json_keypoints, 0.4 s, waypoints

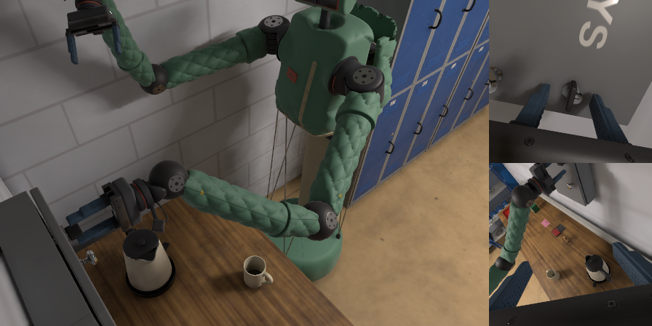R 876 -79 1697, 35 74 -58, 83 -53 -17, 110. L 1128 345 1600, 100 1 0, 0 0 100, 55. Camera 1154 915 2268, -43 -55 -72, -79 62 0
{"right": {"points": [834.9, -167.2, 1766.8, 822.3, -44.4, 1708.6, 930.4, -113.0, 1685.9]}, "left": {"points": [1007.9, 344.5, 1599.5, 1127.9, 345.4, 1637.0, 1127.9, 345.1, 1562.0]}}

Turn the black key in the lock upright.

{"right": {"points": [835.4, -167.5, 1766.3, 822.9, -44.6, 1708.3, 931.0, -113.1, 1685.5]}, "left": {"points": [1007.6, 342.8, 1601.1, 1127.6, 343.7, 1638.6, 1127.6, 343.4, 1563.6]}}
